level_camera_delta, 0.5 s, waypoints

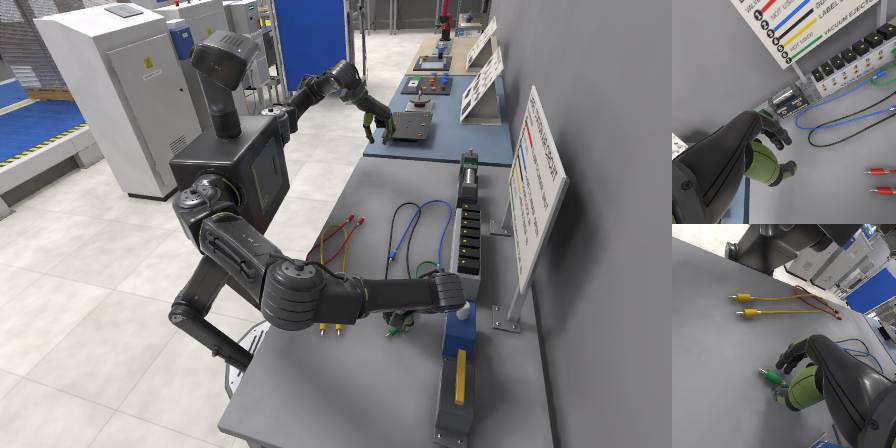R 92 721 529, -1 100 0, -55 0 83, 24, tips 15 27 124, 24 66 125, 6 66 125, -10 40 66, -21 39 60. L 97 495 1062, 0 100 -1, -99 0 14, 24, tips 15 -28 124, 24 -66 126, 6 -67 125, -10 -40 66, -22 -39 60. Base. Camera 749, -5 61 79, 100 8 0

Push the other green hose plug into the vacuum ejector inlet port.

R501514500500500500499t500500500i500500501m500501500r500500500l500500500 L499500500t500501500i499500500m500500500r500500500l500500500 B500499500
